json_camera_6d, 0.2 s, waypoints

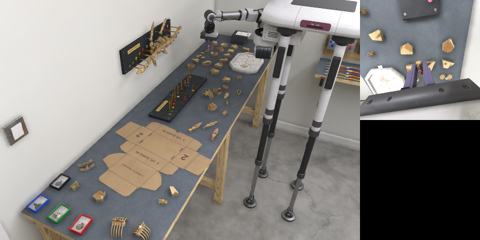R 196 -490 2156, 2 80 60, -94 -20 29, 15. Base. Camera 1062, -1 -80 -60
{"arm": {"position": [0.196, -0.490, 2.156], "rotation": [-0.352, 0.568, -0.744, -0.936, -0.201, 0.290], "gripper": 0.015}, "base": [0.000, 0.000, 0.000]}

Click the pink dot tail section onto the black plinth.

{"arm": {"position": [0.159, -0.451, 2.113], "rotation": [-0.286, 0.578, -0.764, -0.958, -0.160, 0.237], "gripper": 0.000}, "base": [0.000, 0.000, 0.000]}
